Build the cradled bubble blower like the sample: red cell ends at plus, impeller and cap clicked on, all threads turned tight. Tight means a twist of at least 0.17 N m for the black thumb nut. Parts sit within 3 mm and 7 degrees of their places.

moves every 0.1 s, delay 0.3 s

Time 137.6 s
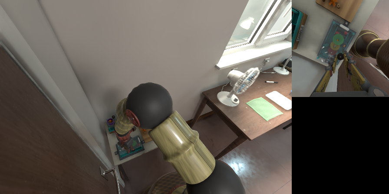C547 R470719332500600500574500433022e505557297

R502499499500555499500
R502499498500555500500
R502499498500554500500
R502499498500554500500
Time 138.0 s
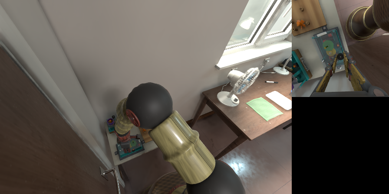C547 R470719333500600500494500400022e505557297

R502499498500555500500
R501499498500555500500
R501499498500555500500
R501499498500555499500
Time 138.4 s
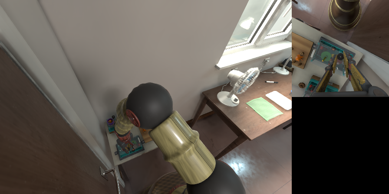C547 R470719332500600500432500427022e505557297

R501499498500554500500
R501499498500554500500
R501499498500555500500
R501499498500555500500
